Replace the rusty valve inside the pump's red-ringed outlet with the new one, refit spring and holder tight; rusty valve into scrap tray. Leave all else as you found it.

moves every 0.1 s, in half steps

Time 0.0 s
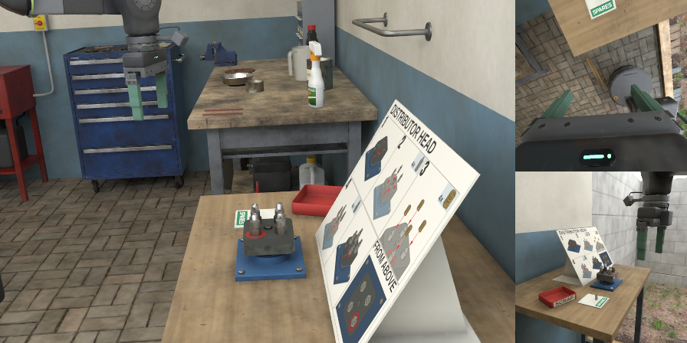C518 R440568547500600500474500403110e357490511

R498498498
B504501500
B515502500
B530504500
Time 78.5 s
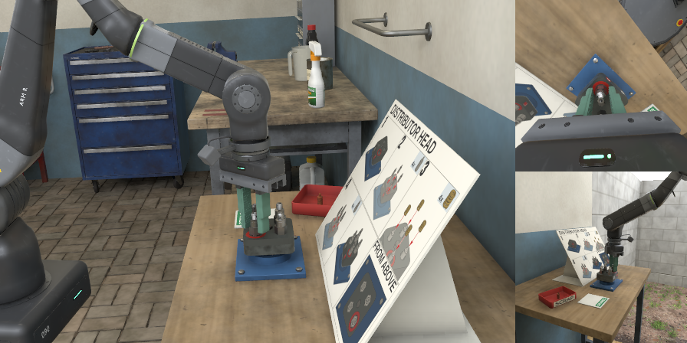C518 R494606476500600500420500560028e419494491

R498498498500400500500
R498498498500400500500
R498498500500400500500
R498498500500400500500
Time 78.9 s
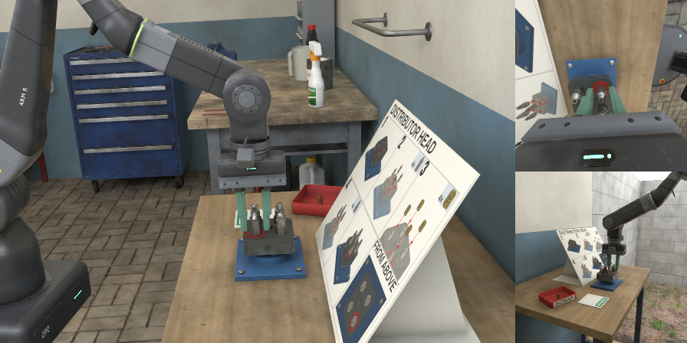C518 R494606476500600500401500488028e419494491

R498498500500398500500
R498500500500398498500
R498500500498400498500
R498498500498400500500
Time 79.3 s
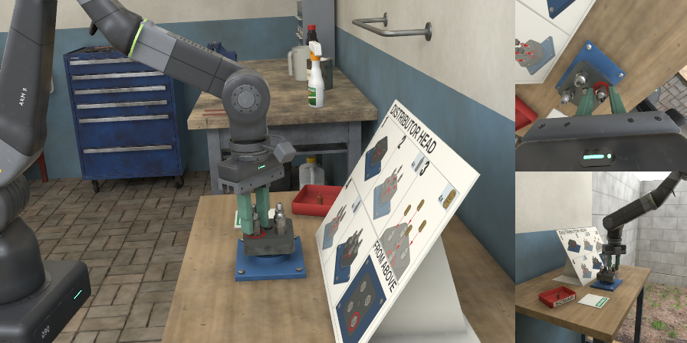C518 R494606476501600500436500423028e419494491

R498498500500400500500
R498498500500400500500
R498498500500400500500
R498498500500400500500
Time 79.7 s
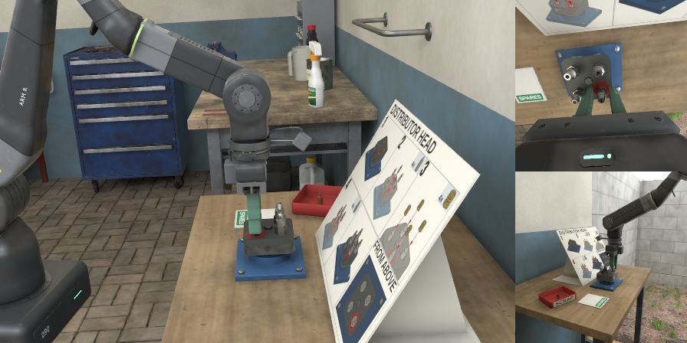C518 R494606476500600501507500400028e419494491

R498500498500400500500
R498500498498400498500
R498498500498400498500
R496498500500400500500
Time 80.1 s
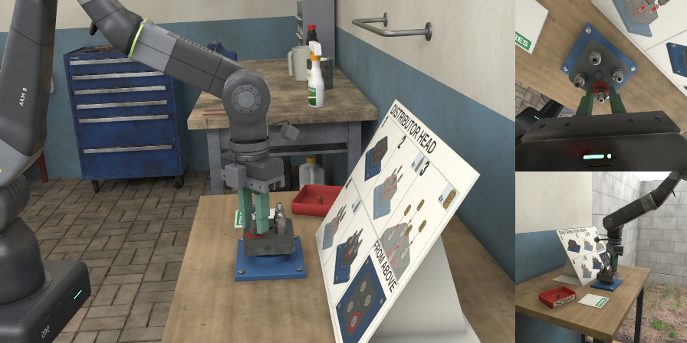C518 R494606476501600500574500433028e419494491

R498498500500400500500
R498498500500416500500
R498498500500454500500
hold
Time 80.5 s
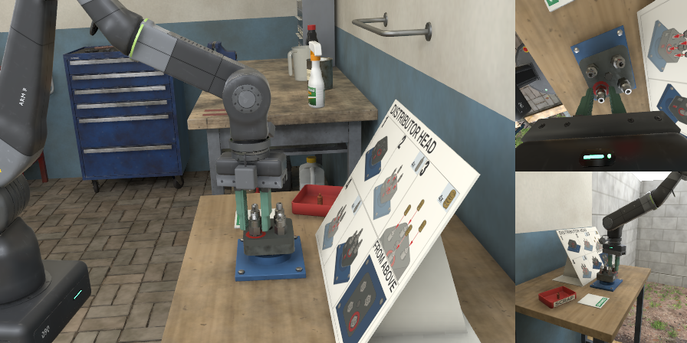C518 R494606476500600500597500475028e419494491

hold
R498498500500500500472
hold
hold
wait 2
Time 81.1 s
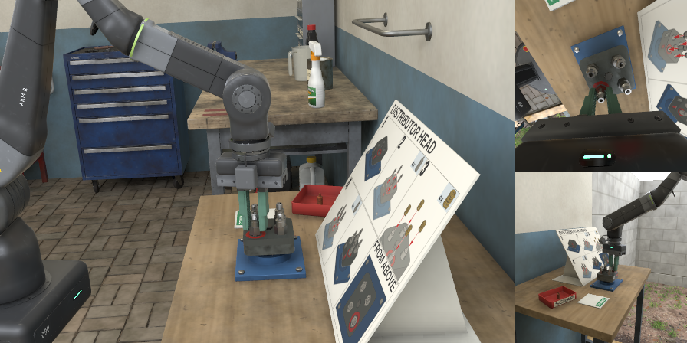C518 R494606476500600500597500475018e419495491

hold
R498500500500516498500
R498500500500554500500
R498500500500586500500
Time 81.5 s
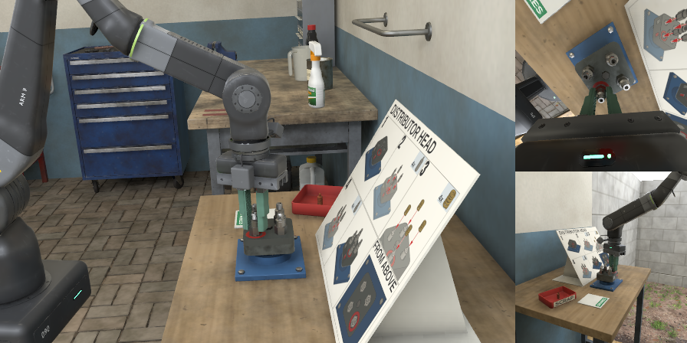C518 R494606476500600500587500450018e419494491

R498500500500600500500
R498500500500602500500
R498500500500600500500
R498500500502600500500
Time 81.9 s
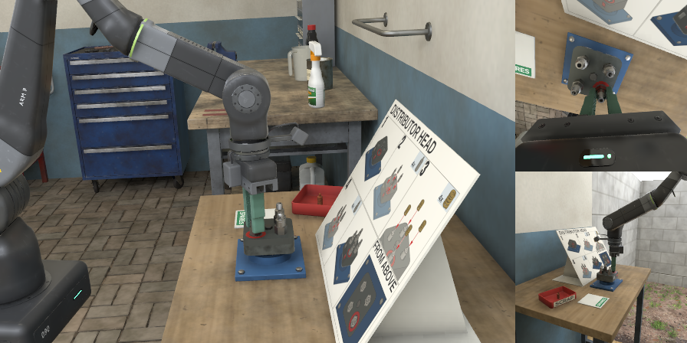C518 R494606476500600500528500404018e419494491

R498500500500600500500
R498500500500600500500
R498500500502600500500
R498500500502600500500
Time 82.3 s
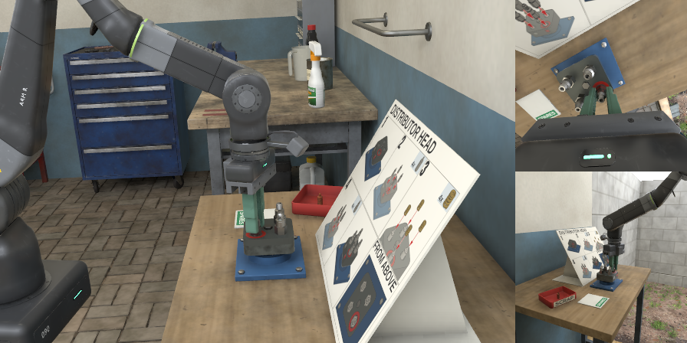C518 R494606476500600500455500411018e419494491

R498500500502600500500
R498500500502602500500
R498500500502602500500
R498500500502600500500
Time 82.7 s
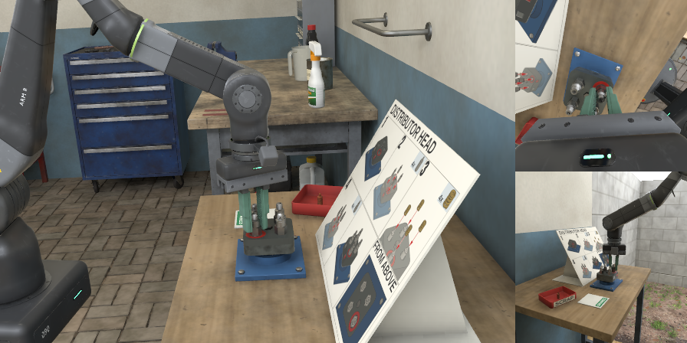C518 R494606476500600500405500467018e419495491

R498500500502600500500
R498500500500600500500
R498500500500600498500
R498500500502600498500
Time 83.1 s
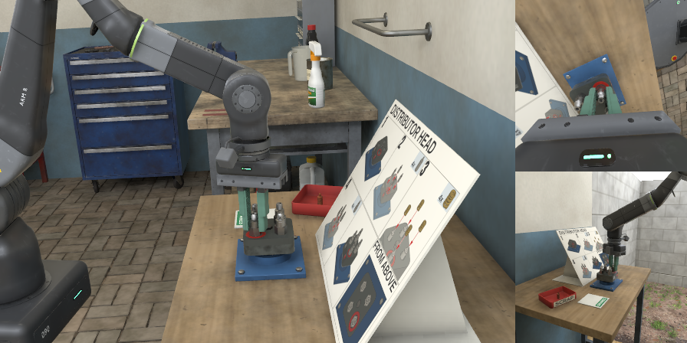C518 R494606476500600500409500541018e419495491

R498500500502600500500
R498500500500600500500
R498500500500602500500
R498500500500586500500
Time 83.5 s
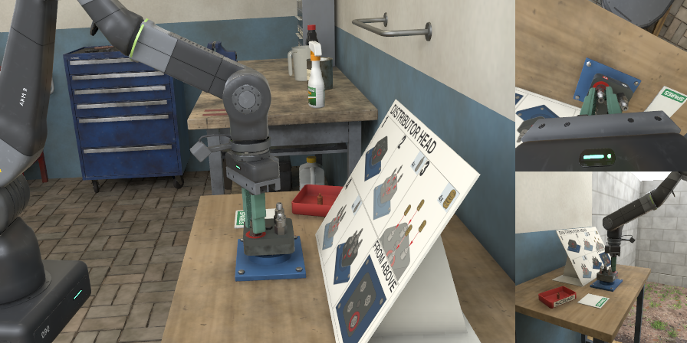C518 R494607476500600500454500589018e419495491

R498500500500546500500
hold
hold
R498500500500500500510
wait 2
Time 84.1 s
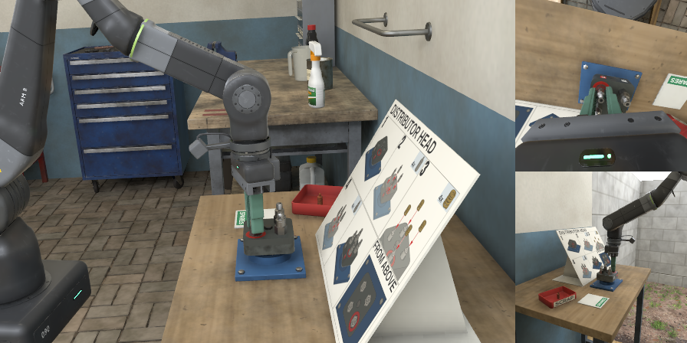C518 R494607476500600500473500596018e419495491

hold
hold
hold
R498498500500496500500
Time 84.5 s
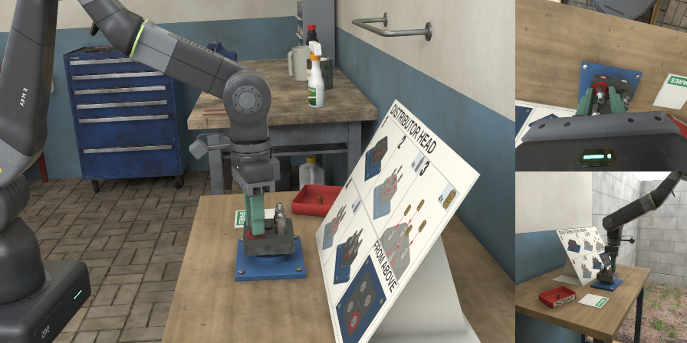C518 R494607476500600500473500596028e419495491

R498498500500466500500
R498498500500426498500
R498498498500404498500
R498498498500400500500
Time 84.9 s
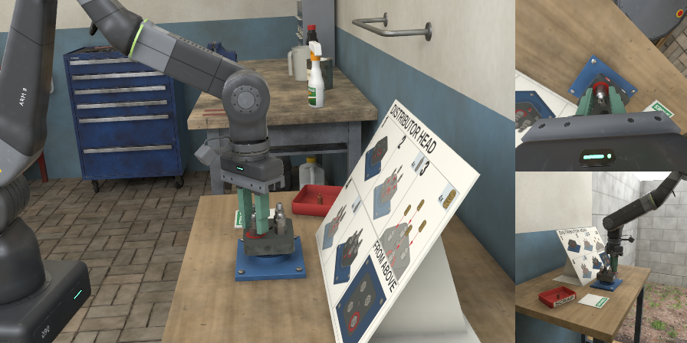C518 R494607476501600500433500574028e419494491

R498498500500400500500
R498498500500400500500
R498498500500400500500
R498498500500400500500
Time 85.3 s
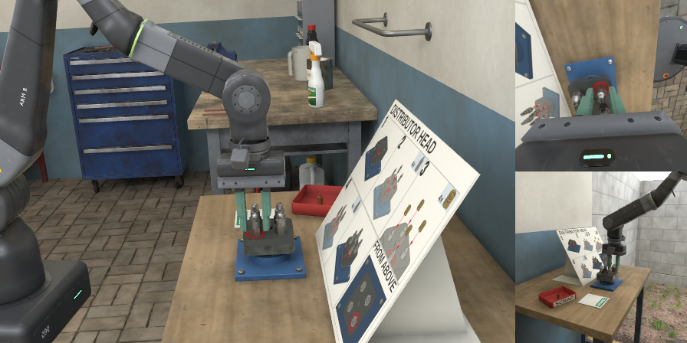C518 R494607476500600500400500498028e419495491

R498498500500400500500
R498498500500400500500
R498500500500400500500
R498500500500400498500
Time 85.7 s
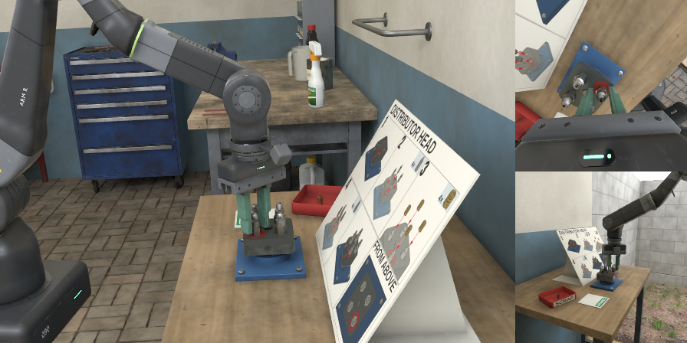C518 R494607476500600501429500430028e419495491

R498498500498398498500
R498498498498398500500
R498498500500400500500
R498498500500400500500
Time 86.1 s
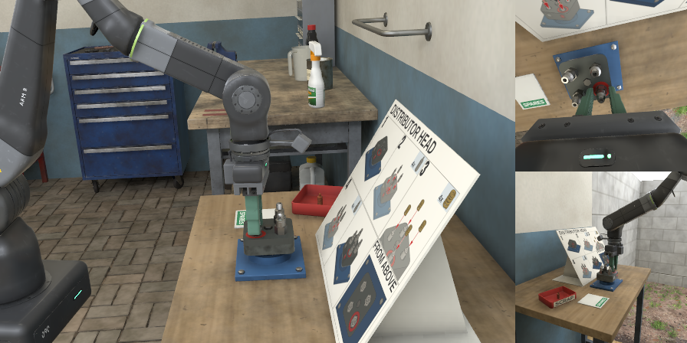C518 R494607476500600500488500401028e419495491

R498498500500400500500
R498498500500400500500
R498500500500400500500
R498498500498400498500
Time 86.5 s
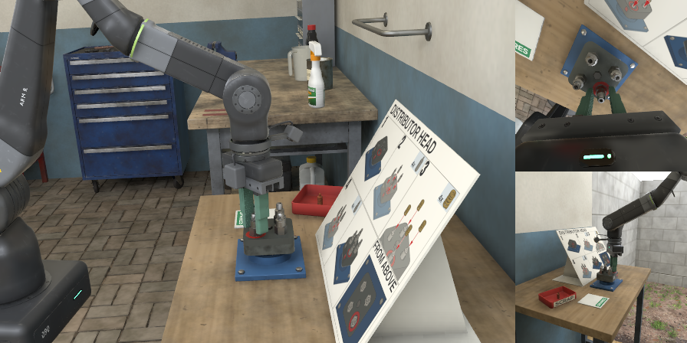C518 R494607476500600500567500426028e419495491

R498498500498400498500
R498498500500402500500
R498500498500434500500
R498500498500474500500
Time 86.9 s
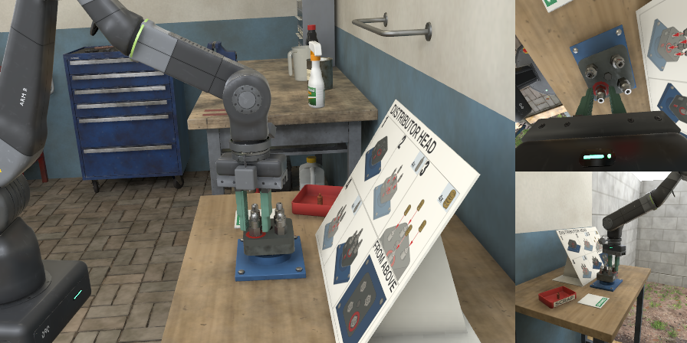C518 R494607476500600500597500475028e419495491

hold
R498498500500500500472
hold
hold
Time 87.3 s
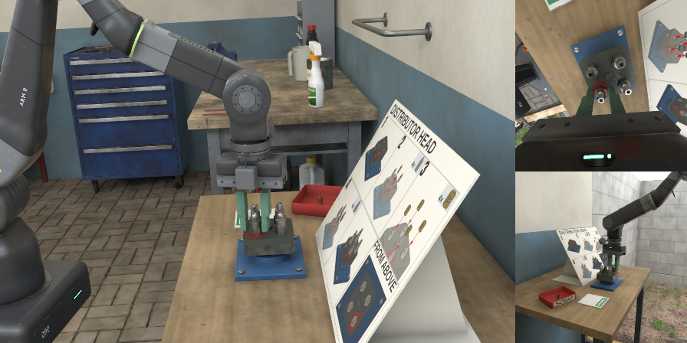C518 R494607476500600500597500476026e419495491

hold
R498498500500504500500
R498498500500536500500
R498498500500578500500
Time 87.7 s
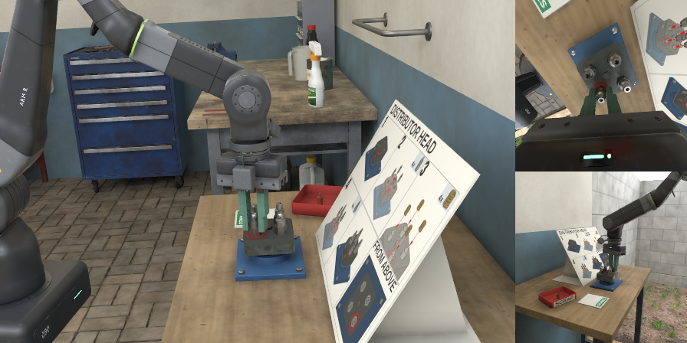C518 R494607476500600500590500457018e419495491

R498498500500600500500
R498498500500604500500
R498498500500604500500
R498498500500604500500
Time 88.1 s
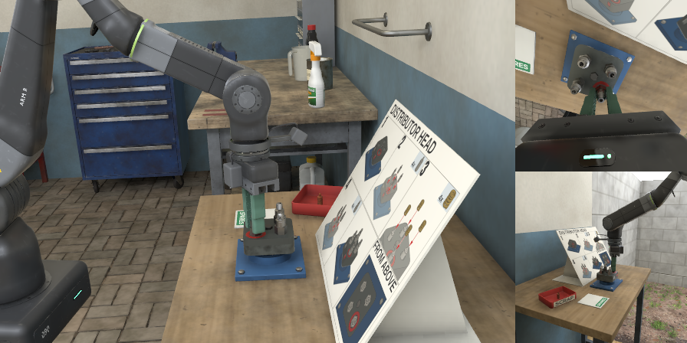C518 R494607476500600500534500406018e419495491

R498498500500606500500
R498498500502606500500
R498498500502604500500
R498498500500604500500
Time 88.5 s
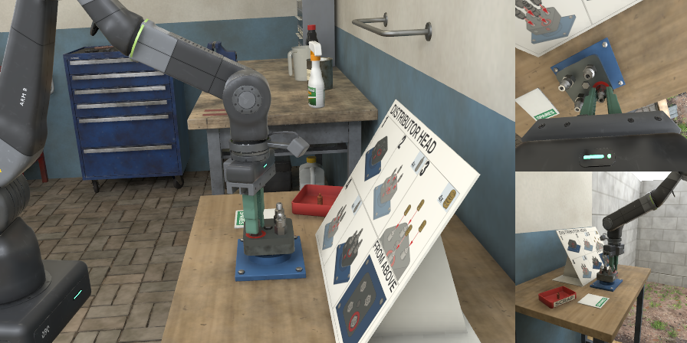C518 R494607476500600500465500406018e419495491

R498498500500606500500
R498498500502606500500
R498498500500606500500
R498498500500604500500
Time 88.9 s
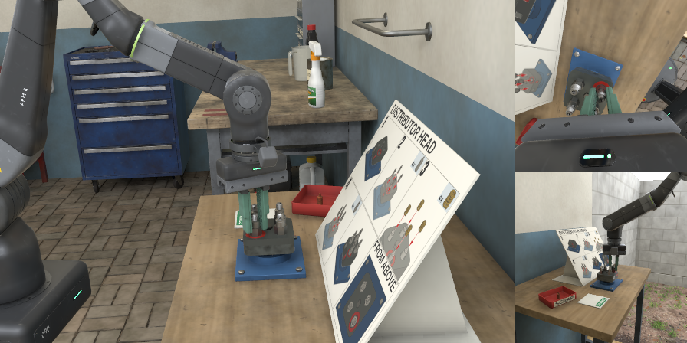C518 R494607476500600500405500469018e419495491

R498498500500604498500
R498498500500606500500
R498498498502606500500
R498498498500604498500
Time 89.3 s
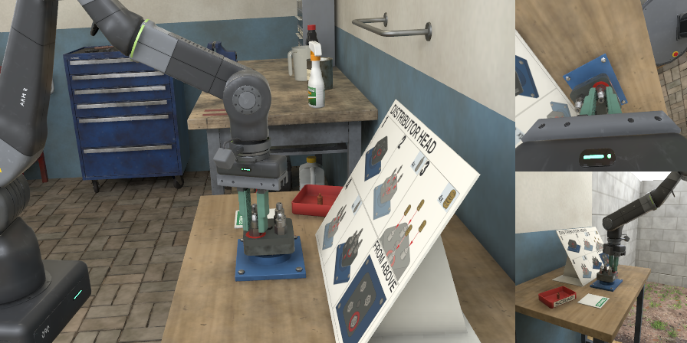C518 R494607476500600500411500546018e419495491

R498498500500588500500
R498498500500566500500
R498498500500546500500
R498498500500534500500
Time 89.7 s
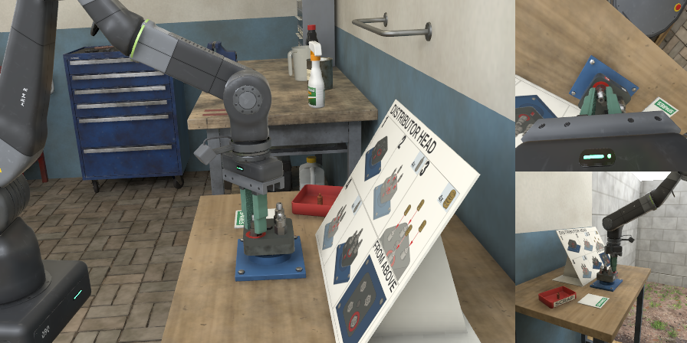C518 R494607476500600500440500580018e419495491

R498498500500520498500
hold
R498498500500500500500
hold
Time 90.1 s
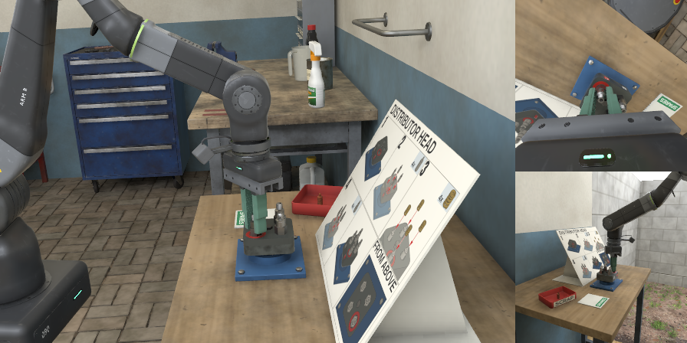C518 R494607476500600500443500582018e419495491

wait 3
R498498500500502500500
R498498500500512500500
R498498500500520500500
hold
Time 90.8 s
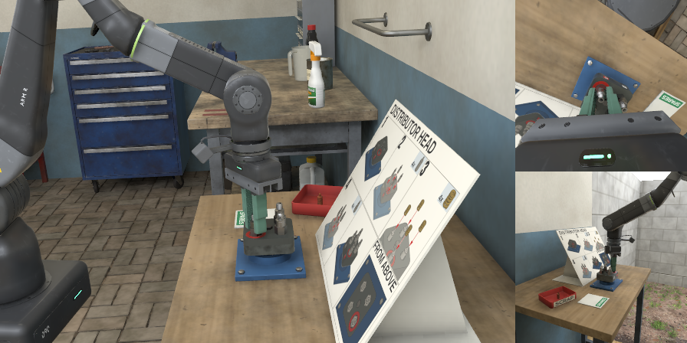C518 R494607476500600500448500586019e419495491

R498498500500508500500
hold
hold
R496498500500506498511
hold
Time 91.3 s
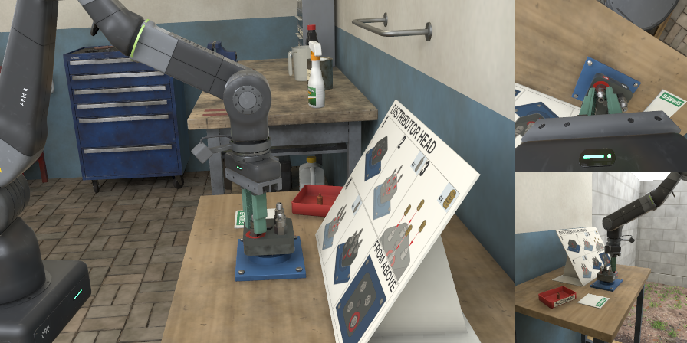C518 R494607476501600500449500586019e419495491

R496498500500504500500
hold
hold
hold
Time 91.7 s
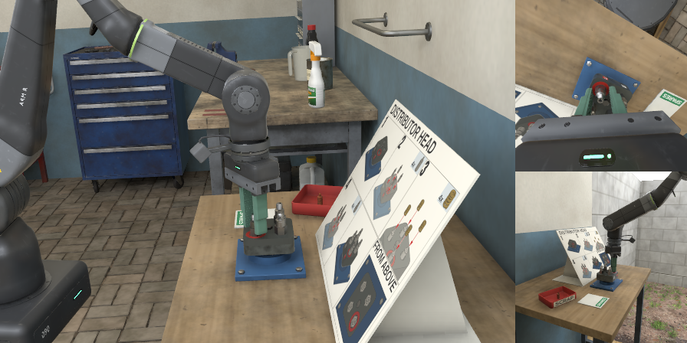C518 R494607476501600500450500587030e419494491

R500490498
R498474498
R496458500500492500500
R494450501500478500500
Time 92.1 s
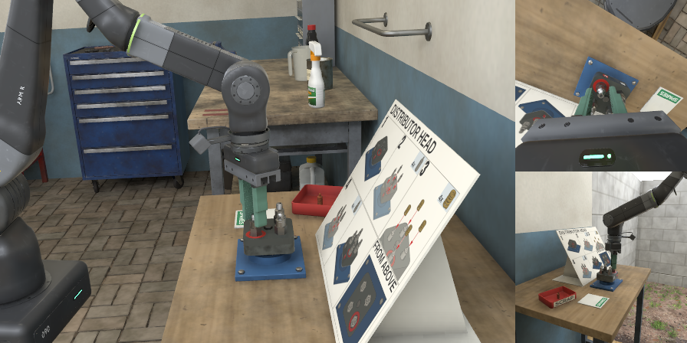C518 R494602476501600500449500586030e416493491

R490442499500456500516
R478434499500430500500
R466430500500414500500
R460430501500410500500
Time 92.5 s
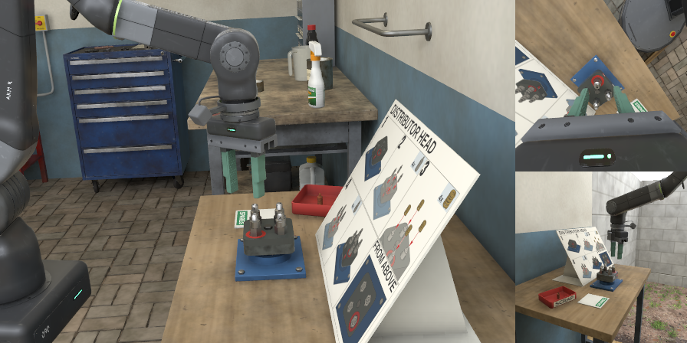C518 R490588476501600500415501552046e407489491

R462438501498408500500
R466452498498408500500
R474468499500422502500
R482484500500444502500
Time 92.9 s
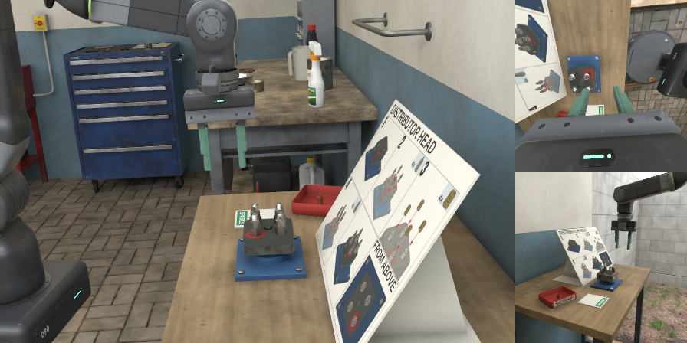C518 R482577476501600500401501489046e396487491

R488496499500466500500
hold
hold
hold
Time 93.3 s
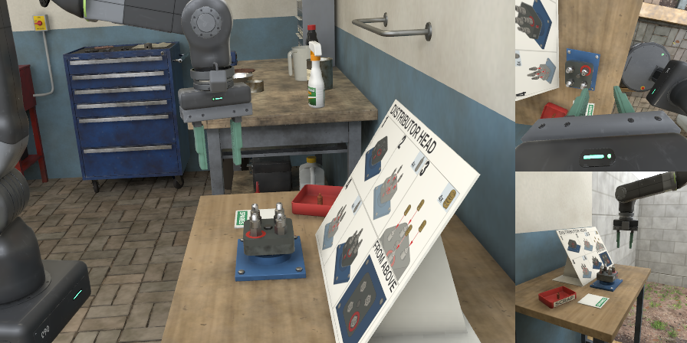C518 R481577476501600500403501475046e395486491

hold
hold
hold
hold
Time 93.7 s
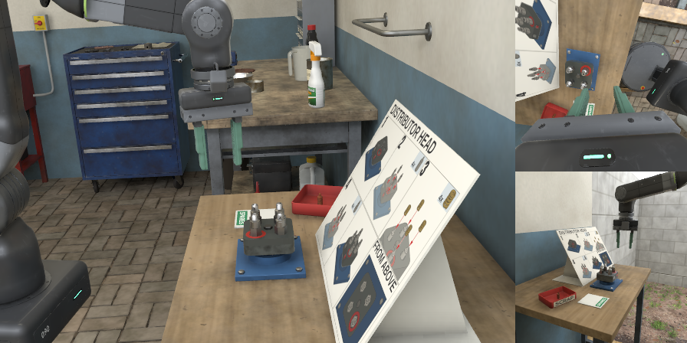C518 R481577476501600500403501475046e395486491

hold
hold
hold
hold
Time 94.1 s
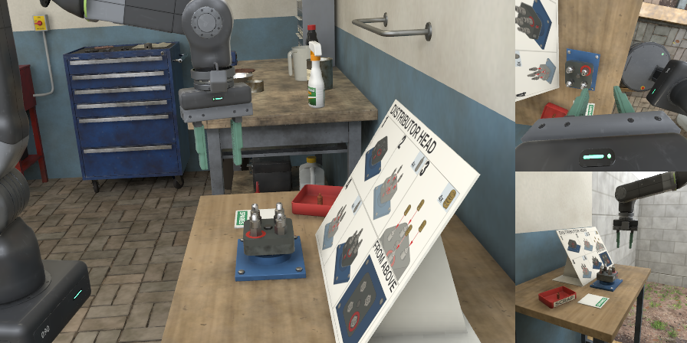C518 R481577476501600500403501475046e395486491

done
